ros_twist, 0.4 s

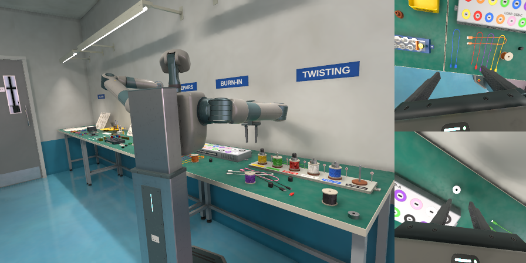R 705 -159 101, -1 0 -100, 13 -99 0, 54. L 431 448 283, 0 0 -100, 0 -100 0, 128. Base. Camera -865 -707 456, 83 53 -16, 53 -84 -6

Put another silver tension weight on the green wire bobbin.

right_twist: {linear: {x: 0.030, y: 0.025, z: -0.106}, angular: {x: 0.00, y: 0.00, z: 0.00}}
right_gripper: {position: 0.054}
left_twist: {linear: {x: 0.000, y: 0.001, z: 0.000}, angular: {x: 0.00, y: 0.00, z: 0.00}}
left_gripper: {position: 0.128}
cmd_vel: {linear: {x: 0.000, y: 0.000}, angular: {z: 0.000}}
